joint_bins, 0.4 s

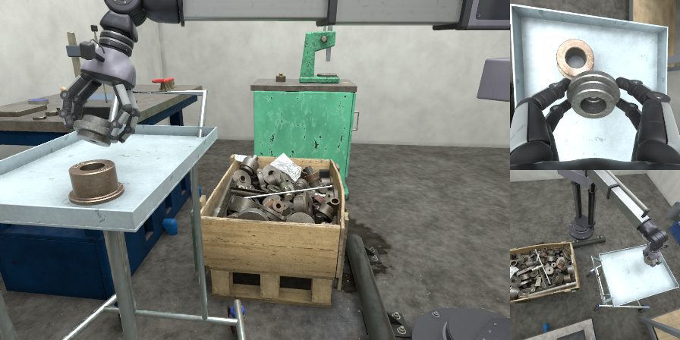R joints -61 267 267 19 -73 10, 510 988 719, -13 41 -90, 68 70 21, 64, tips 19 -42 146, 18 38 146, -18 40 146, -18 -45 146. Torso joints 802. Camera -153 1117 868, 74 -57 -36, -61 -79 -1

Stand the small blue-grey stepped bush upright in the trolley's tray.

122 141 141 82 101 123 98 128 128 128 128 128 128 128 128 128 128 128 128 129
